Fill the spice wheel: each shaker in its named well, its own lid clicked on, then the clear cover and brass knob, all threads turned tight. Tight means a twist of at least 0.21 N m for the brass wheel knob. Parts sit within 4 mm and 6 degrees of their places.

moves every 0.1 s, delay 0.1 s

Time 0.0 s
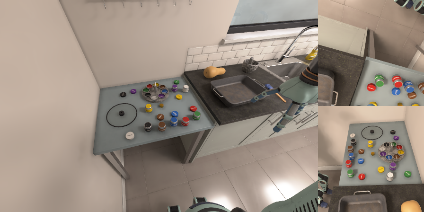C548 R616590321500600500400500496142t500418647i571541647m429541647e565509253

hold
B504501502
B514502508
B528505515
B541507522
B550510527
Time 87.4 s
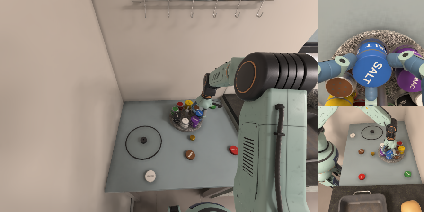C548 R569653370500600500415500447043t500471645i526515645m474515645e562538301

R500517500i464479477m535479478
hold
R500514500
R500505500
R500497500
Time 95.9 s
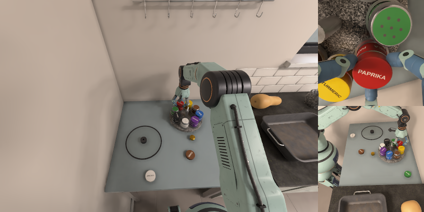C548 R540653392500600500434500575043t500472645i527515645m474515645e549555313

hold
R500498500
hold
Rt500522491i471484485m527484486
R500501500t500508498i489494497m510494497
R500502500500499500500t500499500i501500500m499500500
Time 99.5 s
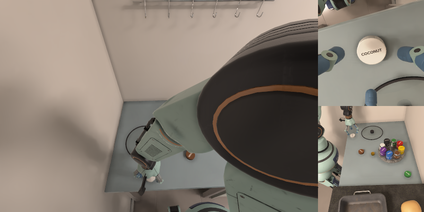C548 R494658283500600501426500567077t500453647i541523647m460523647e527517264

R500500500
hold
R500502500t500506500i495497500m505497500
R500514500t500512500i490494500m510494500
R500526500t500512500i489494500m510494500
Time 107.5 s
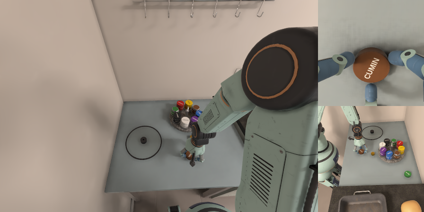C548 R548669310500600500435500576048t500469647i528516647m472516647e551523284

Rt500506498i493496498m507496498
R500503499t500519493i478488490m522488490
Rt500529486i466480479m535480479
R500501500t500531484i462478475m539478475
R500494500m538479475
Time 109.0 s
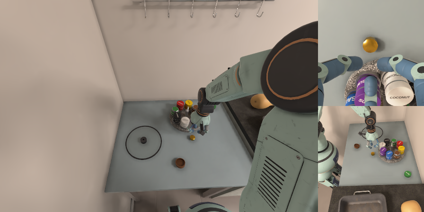C548 R556646341500600499420501560035t500474646i522512646m478513646e556520280

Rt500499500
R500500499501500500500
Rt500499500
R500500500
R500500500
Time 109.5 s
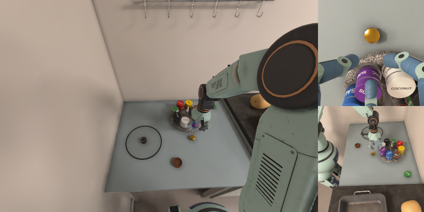C548 R556646341500600500420500560038t500473646i523513646m477514646e556520280

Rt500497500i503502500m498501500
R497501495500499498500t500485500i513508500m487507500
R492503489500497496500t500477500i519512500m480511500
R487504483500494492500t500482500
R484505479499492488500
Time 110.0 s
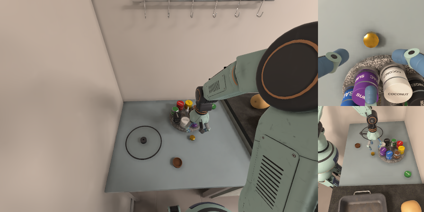C548 R553647337507600500418505557077t500453647i539523647m460523647e554519279

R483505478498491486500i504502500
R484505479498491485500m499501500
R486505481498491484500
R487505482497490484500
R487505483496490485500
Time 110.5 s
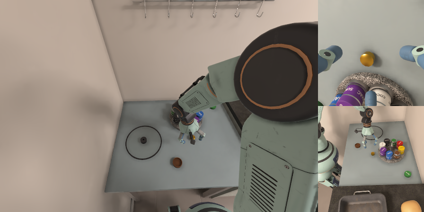C548 R546649325535594501414531541084t500450647i543525647m457525646e543520278

R487505483496491485500
R487505483495492484500
R487505484495492485500
R487505484494492485500
R488505483494492485500
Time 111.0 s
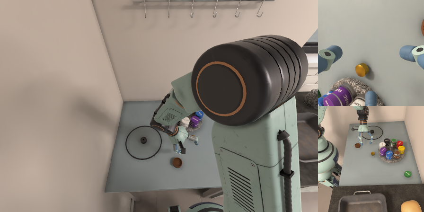C548 R539652316560580501422558523084t500450647i543525647m457525646e529526282

R487505482494492485500
R486505481493493485500
R484506479492494485500
R484507478492495486500
R485507479494496488500
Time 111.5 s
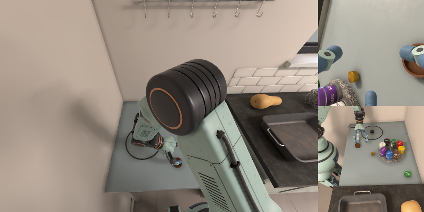C548 R532654305580560501440580504084t500450647i543525647m457525646e511537283

R488505482496497492500
R493503489497498496500
hold
R500501499
R500500500500501500500
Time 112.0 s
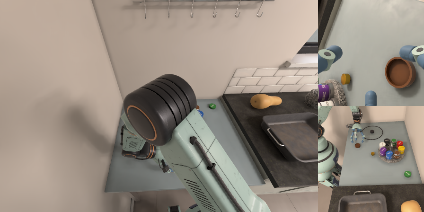C548 R529655300585553501447585499084t500450647i543525647m457525646e505541283

hold
Rt500502500i498499500m502499500
R500509499t500505500i496497500m504498500
R500521498t500505500m504498500
R500525498t500505500i496497500m504497500
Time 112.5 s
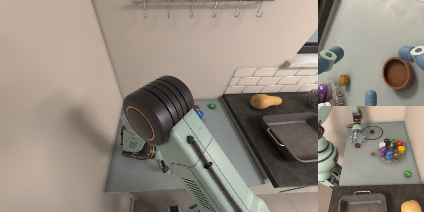C548 R529660300585553501447585499076t500454647i540523647m460523646e503545284

R500523499t500502500i497498500m503498500
R500515500t500501500i499500500m501500500
Rt500503500i496498500m504498500
Rt500501500i499502500m501501500
Ri499503500m501502501
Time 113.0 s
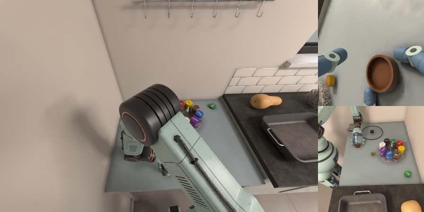C548 R529666299585553501447585499067t500457647i537519646m463519646e500550286

Rt500503500i496500500m504500500
Rt500503502i494501501m505501501
Rt500503502m504501501
Rt500504502i498501501m501501501
Rt500505501i501502501m499502501
Rt500506501i502502501m498502501
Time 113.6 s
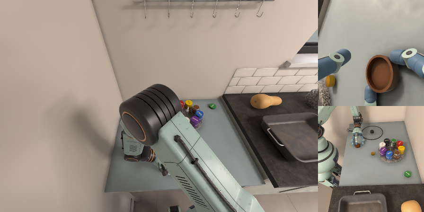C548 R529666299585553501447585499058t500463649i532518647m467518647e500550286

Rt500507500i503502501m497502501
Rt500508499i504503501m496503501
hold
hold
Rt500507499i492498499m507498499
Rt500507499m508498498
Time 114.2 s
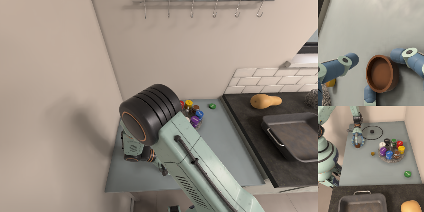C548 R529666299585553501447585499053t500473648i534518648m465518648e500550286

Rt500507499m507498499
Rt500507499m506499499
hold
hold
hold
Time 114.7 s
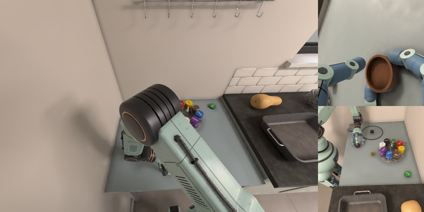C548 R529666299585553501447585499041t500485647i531517648m468517647e500550286

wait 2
R501488501500500503500
R502476501500500508500
R504474502500500512500
R505477503500500515500
R504482504500500517500
